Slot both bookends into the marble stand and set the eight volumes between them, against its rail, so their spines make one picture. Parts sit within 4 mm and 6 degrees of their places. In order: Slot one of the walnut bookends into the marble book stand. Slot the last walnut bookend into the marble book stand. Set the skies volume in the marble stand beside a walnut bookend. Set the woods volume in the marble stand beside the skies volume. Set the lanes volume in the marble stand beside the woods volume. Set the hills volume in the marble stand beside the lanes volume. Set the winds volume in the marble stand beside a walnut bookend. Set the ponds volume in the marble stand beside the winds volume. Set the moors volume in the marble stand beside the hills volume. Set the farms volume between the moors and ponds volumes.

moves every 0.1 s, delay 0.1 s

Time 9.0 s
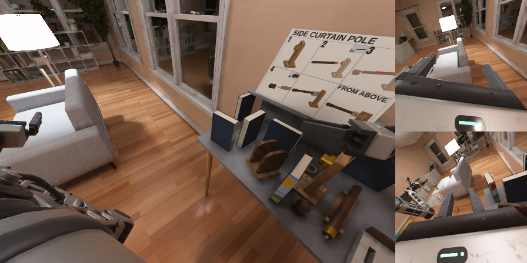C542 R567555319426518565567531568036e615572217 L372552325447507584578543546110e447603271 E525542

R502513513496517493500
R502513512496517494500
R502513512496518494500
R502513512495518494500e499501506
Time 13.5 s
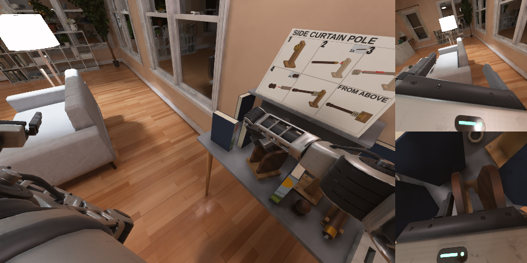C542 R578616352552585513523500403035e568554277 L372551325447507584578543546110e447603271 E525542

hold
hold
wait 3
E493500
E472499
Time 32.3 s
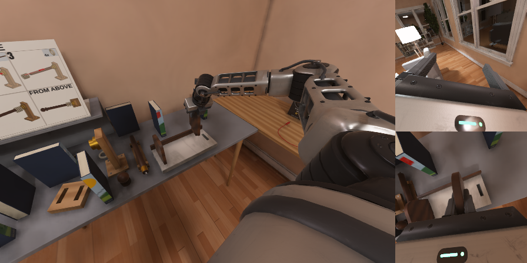C540 R499596394476586546589500546014e573533333 L359552151401507487491543590110e439604196 E460540

R532524522500490500500
R524523517500493500500
R514523510500496500500
R506521504
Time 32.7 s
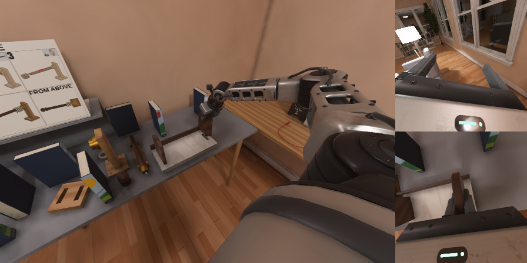C540 R510606401471586543583501555014e576536332 L359552151401507487491543590110e439604196 E460540

R502513501
R501504500
hold
hold
hold
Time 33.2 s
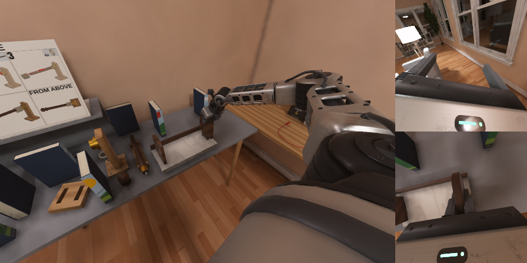C540 R510610402471586542583500555014e575537332 L359552151401507487491543590110e439604196 E460540

hold
R499500500501499500500
hold
R500500499
hold
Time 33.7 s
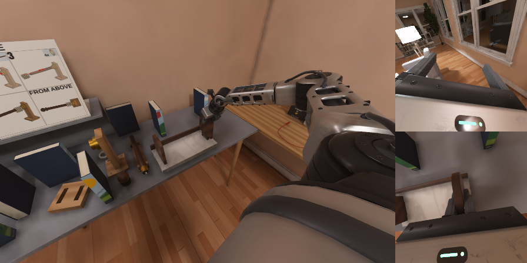C540 R510610401471586543583500556014e575537332 L359552151401507487491543590110e439604196 E460540

hold
R499502500
R499504500
R499507500
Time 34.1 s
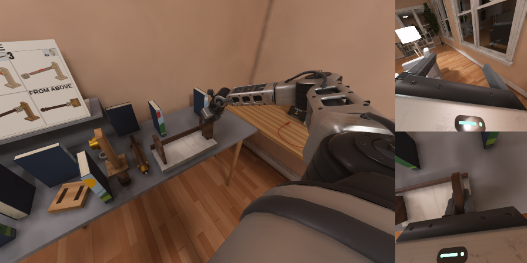C540 R510611401471585543583500556014e575537332 L359552151401507487491543590110e439604196 E460540

R500509500e495499503
hold
hold
hold
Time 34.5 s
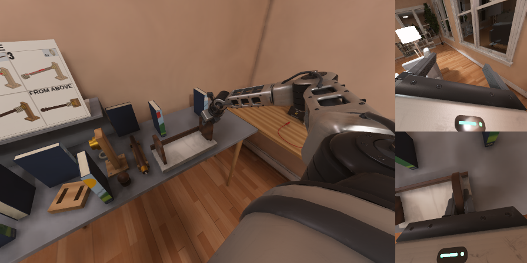C540 R510613401471586543583500556014e574537333 L359552151401507487491543590110e439604196 E460540

hold
R500500500
hold
R500504500
R500507500
R500508500
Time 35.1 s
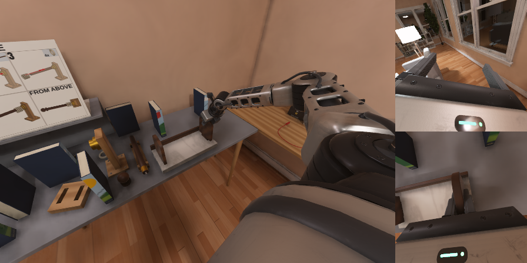C540 R510615402471586543583500556014e573538333 L359552151401507487491543590110e439604196 E460540

R501507500
hold
hold
R500501500
hold
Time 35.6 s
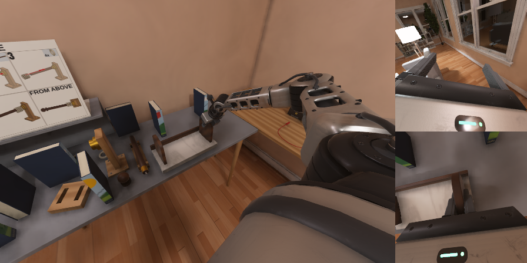C540 R510617402471586543583500556014e573538333 L359552151401507487491543590110e439604196 E460540

R500501500500500500522
L500500500
R500501500500500500500
hold
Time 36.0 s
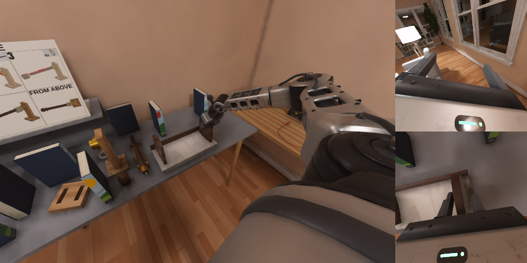C540 R510617401471586543583500556036e573538333 L359552151401507487491543590110e439604196 E460540

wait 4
R499500501
hold
hold
hold
R503489495
